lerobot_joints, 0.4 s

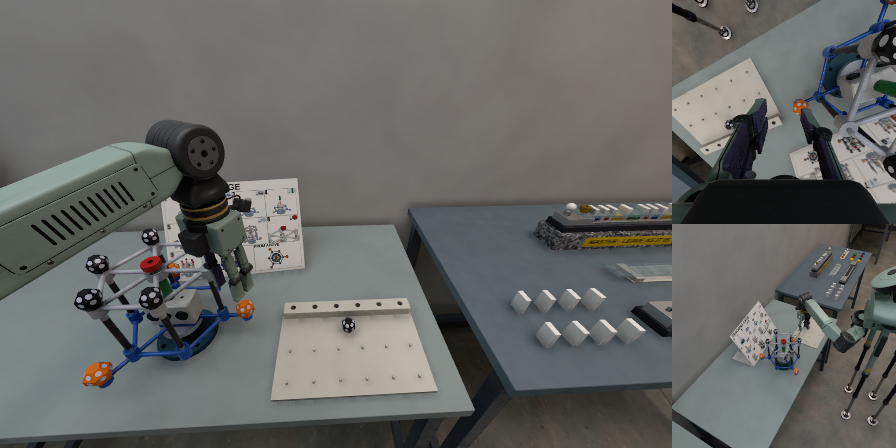R joints -77 113 67 113 59 100 -7, 605 89 237, 0 0 -100, 60 80 0, 43. Torso joints 619. Base. Camera 242 -22 581, 81 -21 -55, -25 -97 0
{"j1.pos": -76.8, "j2.pos": 113.0, "j3.pos": 67.1, "j4.pos": 113.4, "j5.pos": 59.5, "j6.pos": 100.3, "j7.pos": -7.4, "grip.pos": 36, "t1.pos": 619.4, "forward.pos": 0.0, "left.pos": 0.0, "turn_left.pos": 0.0}

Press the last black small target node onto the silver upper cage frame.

{"j1.pos": -66.4, "j2.pos": 110.5, "j3.pos": 72.3, "j4.pos": 120.4, "j5.pos": 63.4, "j6.pos": 93.8, "j7.pos": -32.7, "grip.pos": 36, "t1.pos": 620.5, "forward.pos": 0.0, "left.pos": 0.0, "turn_left.pos": 0.0}
